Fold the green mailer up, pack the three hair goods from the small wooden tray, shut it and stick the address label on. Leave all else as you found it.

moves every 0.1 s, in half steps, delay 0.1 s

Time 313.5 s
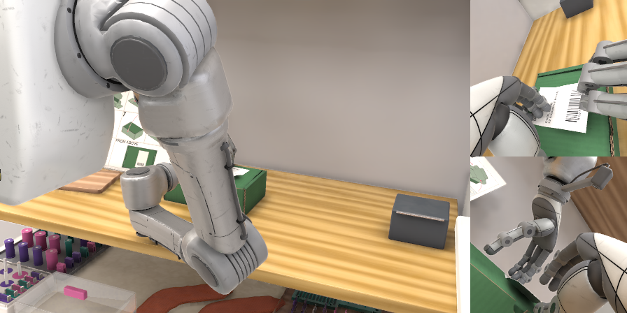C518 R487605550559555558526418551024t515530634i525571635m507570636r488571631e499598435 L485608572490599499403490478090t510503633i525396635m506397636r488395632e406496547

Lm499490501
Lm499489501
hold
hold
Lm500488500
R501500502 L496520498
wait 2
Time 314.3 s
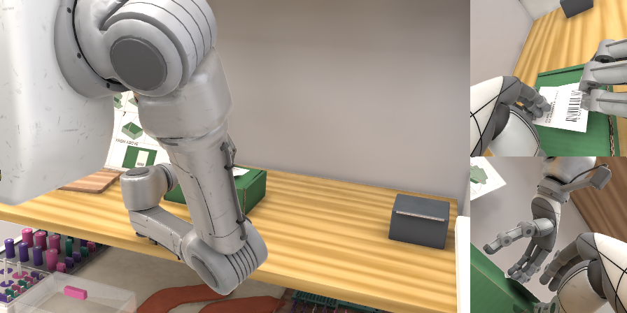C518 R487605550560555558526418551024t515530634i525571635m507570636r488571631e499598435 L485608572490599499403490478090t510503633i525396635m507397635r488395632e406496547

R506492498501488507500 L495496488m499487501
R510484497502474514500 L492478478
R516478494503468519500 L488478458
R519474489501468517500 L480486443m500507499
R533470483499468517500e585478464 L479504454m501510499
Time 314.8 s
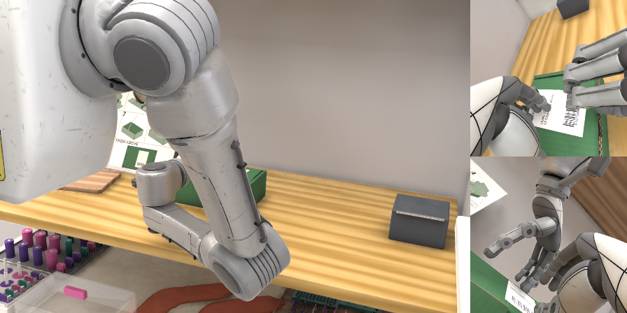C518 R489603550543560567525420555024t515530634i525571635m507570636r488571631e507597430 L483605567487599497403487478097t510503633i525396635m506384636r488395632e407490546

R551470480493470516500e597468462 L489516481m501510499
R574472479486474512500e602458460 L497524497
R593474476481478508500e605446460 L503520500m500502500
R601476474480480507500e612430462 L500512497
R603478475478480505500e613416466 L496506495
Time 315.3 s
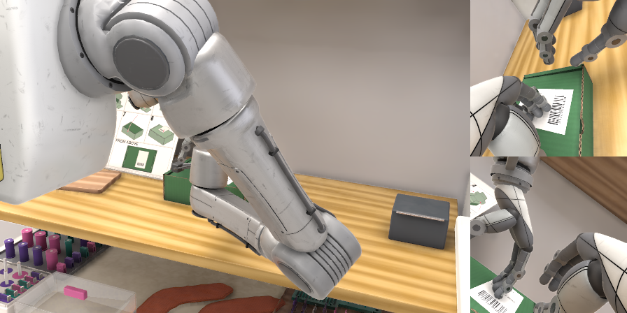C518 R505596545520571568519430568024t515530634i525571635m507570636r488571631e532589419 L482608563487599498403487478090t510503633i525396635m507398634r488395632e405491546

R604484480477480504500e609404467 L491490489m499497502
R598486482477480504500e596400473 L487476479
R562490486485488505500e559430483 L482476460m500499501
R522494492494496502500e523472496 L476488447m501501500
L479506457
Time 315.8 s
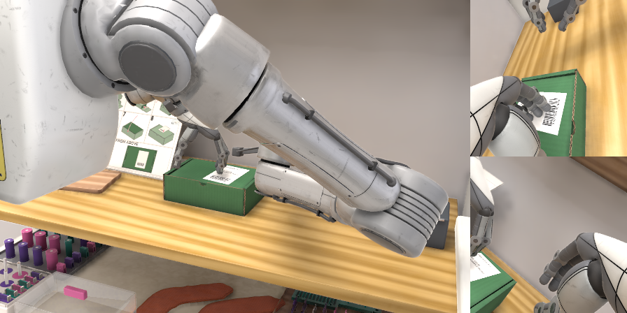C518 R527594540507582557511443581024t515530634i525571635m507570636r488571631e556567411 L480605557487599497403486478092t510503633i525396635m506394636r488395632e404487546

R494498500 L490518482
L497522500
L498520501
L499512498
Lm499498500
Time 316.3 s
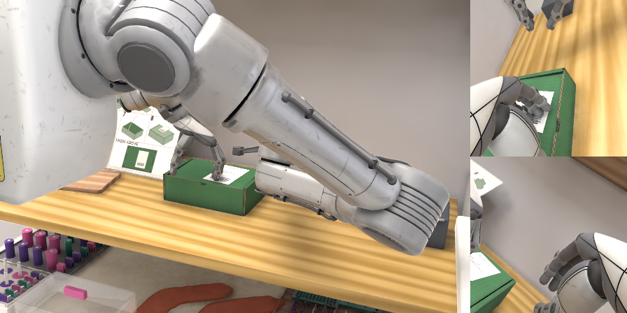C518 R526593540507582557511443581024t515530634i525571635m507570636r488571631e557566411 L478608554487599498403487479090t510503633i525396635m507397635r488395632e402489547

hold
Lm500497500
Lm500497501
Lm500496501
Lm499496502
Lm499495502
R496498498
Lm500494502
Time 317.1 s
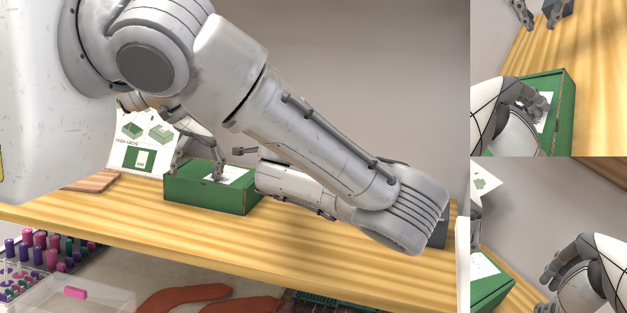C518 R526593540508582557511443581024t515530634i525571635m507570636r488571631e557566411 L478608554488599498403488479090t510503633i525396635m506397635r488395632e402490547

hold
hold
L487474500m500493501
L474442504
L451430510m500499499
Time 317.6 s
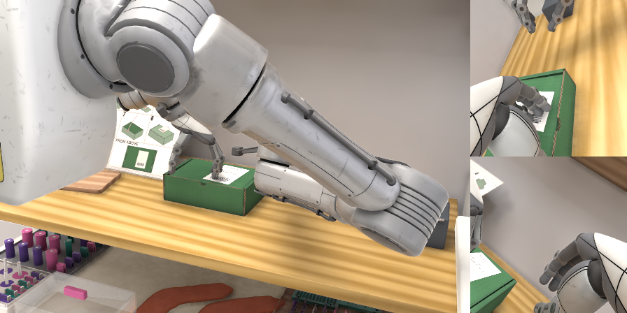C518 R526594540507582557511443581024t515530634i525571635m507570636r488571631e557567411 L477605554488599498403487479093t510503633i525396635m507392637r488395632e401489547

R495496497 L428444511m500503499
L412460514m500504499
L408470518
L408472521
L411474519
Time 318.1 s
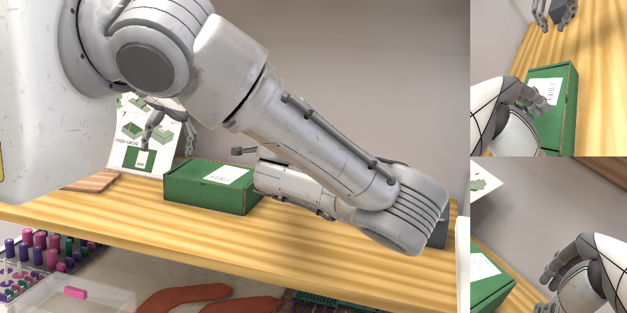C518 R526593540508582557511443581024t515530634i525571635m507570636r488571631e557567411 L458593558487599498403487478091t510503633i525396635m506395635r488395632e385476547

L422476514
L435480511
L448482510
L463488506
L481494503
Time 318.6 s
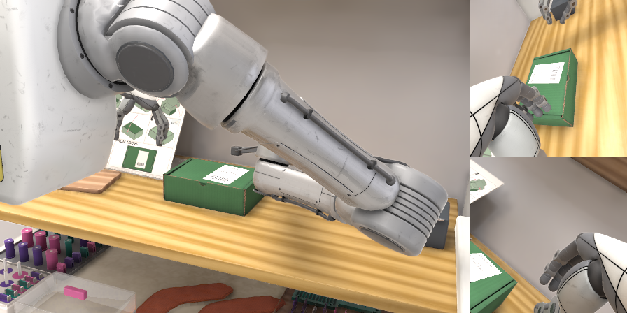C518 R526593540508582557511443581024t515530634i525571635m507570636r488571631e557567411 L441588561487599497403487478091t510503633i525396635m506395635r488395632e367470545

hold
hold
R500498497
hold
hold
